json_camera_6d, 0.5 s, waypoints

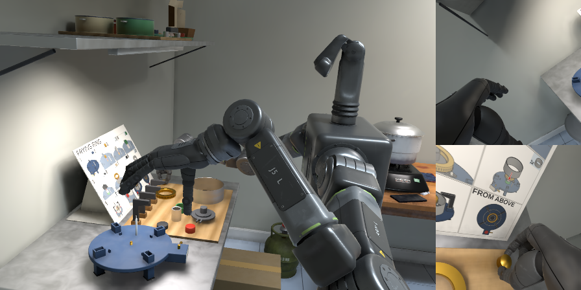R -243 159 1636, -5 96 28, -77 -21 60, 10, tips 15 30 124, 15 64 125, 6 45 63, -10 42 57, -22 41 52. L -110 97 676, -35 89 31, 92 38 -5, 96, tips 15 12 123, 21 -106 124, 4 -106 125, -13 -107 122, -28 -104 102. Base. Camera 1510, 5 -96 -28
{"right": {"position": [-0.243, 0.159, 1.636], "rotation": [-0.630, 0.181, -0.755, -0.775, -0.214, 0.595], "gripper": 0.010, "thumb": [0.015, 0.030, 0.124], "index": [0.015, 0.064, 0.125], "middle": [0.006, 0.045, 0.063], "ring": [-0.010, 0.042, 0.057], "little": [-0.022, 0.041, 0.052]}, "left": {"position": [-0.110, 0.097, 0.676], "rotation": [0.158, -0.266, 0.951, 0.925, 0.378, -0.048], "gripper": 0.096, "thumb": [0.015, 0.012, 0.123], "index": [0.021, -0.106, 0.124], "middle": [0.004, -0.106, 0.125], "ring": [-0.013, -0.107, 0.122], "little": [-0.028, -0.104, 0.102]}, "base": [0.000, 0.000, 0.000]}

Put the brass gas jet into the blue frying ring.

{"right": {"position": [-0.241, 0.114, 1.620], "rotation": [-0.616, 0.185, -0.765, -0.786, -0.211, 0.581], "gripper": 0.000, "thumb": [0.016, 0.047, 0.119], "index": [0.018, 0.047, 0.119], "middle": [0.006, 0.045, 0.063], "ring": [-0.011, 0.042, 0.056], "little": [-0.022, 0.042, 0.051]}, "left": {"position": [-0.110, 0.097, 0.676], "rotation": [0.158, -0.266, 0.951, 0.924, 0.378, -0.048], "gripper": 0.096, "thumb": [0.015, 0.012, 0.123], "index": [0.021, -0.106, 0.124], "middle": [0.004, -0.106, 0.125], "ring": [-0.013, -0.107, 0.122], "little": [-0.028, -0.104, 0.102]}, "base": [0.000, 0.000, 0.000]}
